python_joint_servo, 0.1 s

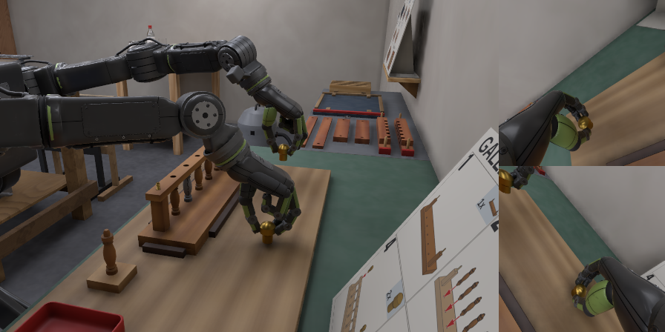R joints 101 20 -105 52 -86 52 -161, 704 -137 909, 1 0 -100, 97 26 1, 19, tips 15 30 124, 24 62 125, 6 65 125, -10 43 56, -22 42 51. L joints 102 14 -95 47 81 -64 33, 709 120 961, 0 0 -100, -100 5 0, 18, tips 16 -31 123, 25 -65 125, 6 -64 124, -10 -43 56, -22 -42 51. Torso joints 299. Base. Camera 763 -737 1243, -14 92 -36, 99 15 0
right.servo_j([1.769, 0.350, -1.835, 0.907, -1.504, 0.905, -2.807])
right.gripper.move(0.019)
right.move_thumb(0.015, 0.030, 0.124)
right.move_index(0.024, 0.062, 0.125)
right.move_middle(0.006, 0.065, 0.125)
right.move_ring(-0.010, 0.043, 0.056)
right.move_little(-0.022, 0.042, 0.051)
left.servo_j([1.783, 0.252, -1.659, 0.815, 1.407, -1.124, 0.573])
left.gripper.move(0.018)
left.move_thumb(0.016, -0.031, 0.123)
left.move_index(0.025, -0.065, 0.125)
left.move_middle(0.006, -0.064, 0.124)
left.move_ring(-0.010, -0.043, 0.056)
left.move_little(-0.022, -0.042, 0.051)
torso.move(0.299)
base.move(0.000, 0.000, 0.000)

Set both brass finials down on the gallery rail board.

right.servo_j([1.767, 0.350, -1.835, 0.906, -1.505, 0.903, -2.807])
right.gripper.move(0.004)
right.move_thumb(0.015, 0.045, 0.120)
right.move_index(0.023, 0.057, 0.123)
right.move_middle(0.006, 0.054, 0.121)
right.move_ring(-0.011, 0.042, 0.056)
right.move_little(-0.021, 0.042, 0.051)
left.servo_j([1.714, 0.205, -1.611, 0.684, 1.450, -1.049, 0.345])
left.gripper.move(0.004)
left.move_thumb(0.018, -0.052, 0.116)
left.move_index(0.022, -0.053, 0.121)
left.move_middle(0.006, -0.056, 0.121)
left.move_ring(-0.011, -0.042, 0.056)
